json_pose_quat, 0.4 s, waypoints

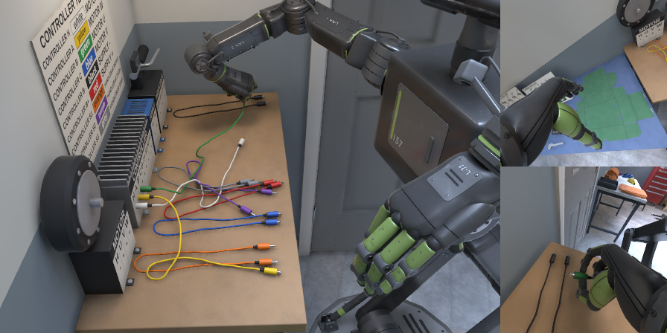R 298 -577 931, -11 -41 -91, -96 27 0, 2, tips 17 34 107, 23 56 109, 6 45 62, -10 43 55, -22 42 51. L 328 332 1233, 0 0 -100, -100 0 0, 96, tips 15 12 123, 21 -106 124, 4 -106 125, -13 -107 122, -28 -104 102. Base. Camera 579 612 1634, -19 -76 -63, -96 26 -2
{"right": {"position": [0.298, -0.577, 0.931], "rotation": [0.172, 0.588, -0.780, 0.132], "gripper": 0.002, "thumb": [0.017, 0.034, 0.107], "index": [0.023, 0.056, 0.109], "middle": [0.006, 0.045, 0.062], "ring": [-0.010, 0.043, 0.055], "little": [-0.022, 0.042, 0.051]}, "left": {"position": [0.328, 0.332, 1.233], "rotation": [0.001, 0.707, -0.707, 0.000], "gripper": 0.096, "thumb": [0.015, 0.012, 0.123], "index": [0.021, -0.106, 0.124], "middle": [0.004, -0.106, 0.125], "ring": [-0.013, -0.107, 0.122], "little": [-0.028, -0.104, 0.102]}, "base": [0.000, 0.000, 0.000]}

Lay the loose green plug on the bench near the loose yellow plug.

{"right": {"position": [0.342, -0.480, 0.975], "rotation": [0.144, 0.731, -0.647, 0.163], "gripper": 0.000, "thumb": [0.020, 0.053, 0.095], "index": [0.023, 0.037, 0.093], "middle": [0.006, 0.046, 0.062], "ring": [-0.010, 0.044, 0.055]}, "left": {"position": [0.329, 0.333, 1.232]}}
